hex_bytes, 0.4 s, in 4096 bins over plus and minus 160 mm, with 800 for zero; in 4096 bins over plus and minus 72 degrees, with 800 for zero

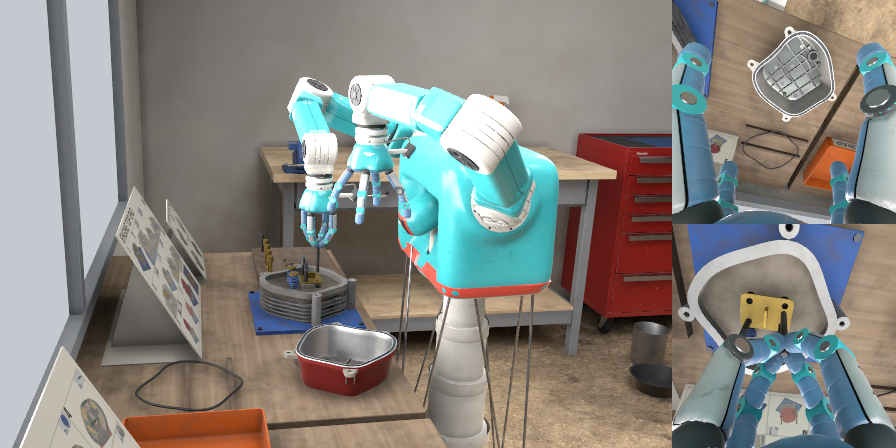R -27 471 1568, 1 100 1, -45 1 -89, 1, tips 0 -7 123, 8 0 123, 0 8 123, -7 0 123. L 71 329 1321, 1 100 0, 96 -1 -26, 126, tips 0 73 123, 73 0 123, 0 -73 123, -73 0 123. Base. Camera 1469, 1 26 96, 100 -3 0

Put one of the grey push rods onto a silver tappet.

8097FC8827EE80A800FFF8008008008087F38098008008008047F37FC800800800800800800000800800800800800800800800800800800800800800800
